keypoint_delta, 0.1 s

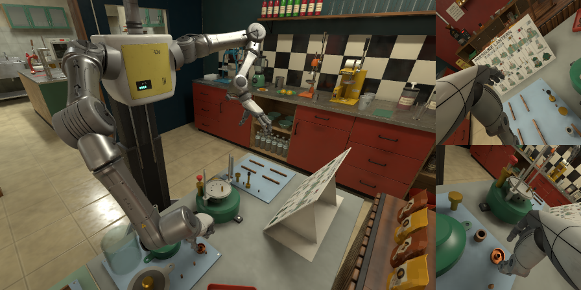R -64 639 471, 1 100 1, 47 -1 88, 29, tips 13 20 134, 16 82 135, 7 47 80, -11 44 71. L 169 427 923, 0 100 0, -74 0 67, 104, tips 6 30 124, 25 -131 122, 7 -131 123, -11 -132 119. Base. Camera 700, 0 48 88, 100 0 0

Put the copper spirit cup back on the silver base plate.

R499500499497500496501500504t500500500i500500500m500500500r500500499 L499500499503500498496500504t500500500m500499499 B500500500
